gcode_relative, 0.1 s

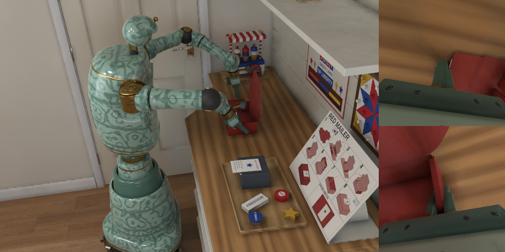R 574 -84 21, 61 0 -79, -3 -100 -2, 9. L 595 281 23, 14 -3 -99, -2 -100 2, 0. Base. Camera 266 -1676 1072, 2 85 -53, 99 -7 -8

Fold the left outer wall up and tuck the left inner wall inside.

T1 G91 G1 X0.0 Y0.0 Z0.0 A0.0 B0.0 C0.0 S0.0
T2 G91 G1 X0.3 Y-2.5 Z-3.7
